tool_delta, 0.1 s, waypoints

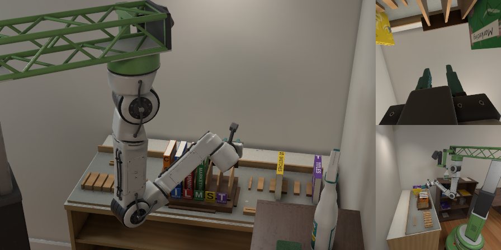R 153 1024 1731, 18 30 94, -98 0 18, 35. Base. Camera 1260, 0 48 88, 100 0 0

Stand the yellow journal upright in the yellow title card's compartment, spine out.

R494479514501511501500 B500500500
